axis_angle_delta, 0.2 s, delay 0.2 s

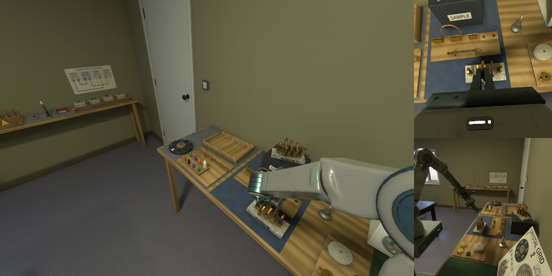R 486 259 178, 60 -10 -79, -17 -98 0, 6. Base. Camera -6 206 728, 66 53 -53, 62 -78 0

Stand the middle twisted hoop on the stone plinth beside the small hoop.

position: 2.1 -0.4 -3.2; rotation: 0.66 -0.73 -0.16 0.1; gripper: 0.0
base: 0.0 0.0 0.0
